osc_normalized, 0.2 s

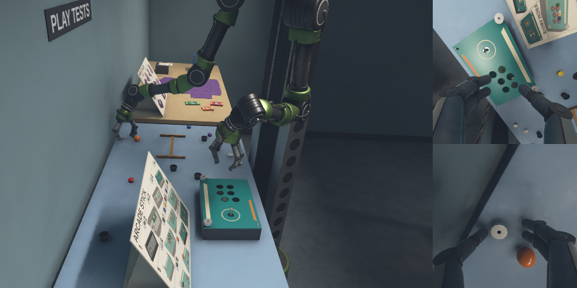R 483 -490 18, 0 0 -100, -98 -18 0, 57, tips 0 -37 145, 12 36 147, -12 36 147. L 360 241 226, 1 1 -100, 47 -88 0, 45, tips 0 32 145, 12 -31 147, -12 -31 147. Base. Camera 964 1055 820, -50 -73 -46, -85 53 8

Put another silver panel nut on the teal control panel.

[0.000, -0.005, -0.001, 0.000, 0.000, 0.000, 0.10, 0.000, 0.000, 0.000, 0.000, 0.000, 0.000, 0.000, 0.000, 0.000, -0.077, -0.063, 0.081, -0.001, -0.001, -0.116, 0.27, 0.000, 0.000, 0.000, 0.000, 0.000, 0.000, 0.000, 0.000, 0.000, 0.000, 0.000, 0.000]
